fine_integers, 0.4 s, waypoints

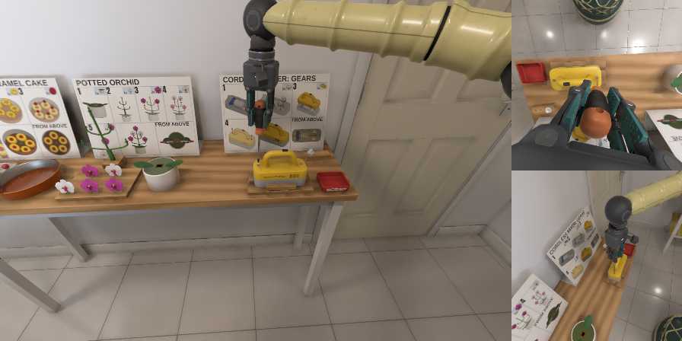R 719 92 248, -1 1 -100, 13 99 1, 30. Camera 136 13 513, 78 12 -61, 16 -99 0
71906,9207,24822,-1996,-31290,-210,2998

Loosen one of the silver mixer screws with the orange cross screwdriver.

71749,9261,25011,-14696,-27730,-132,2112
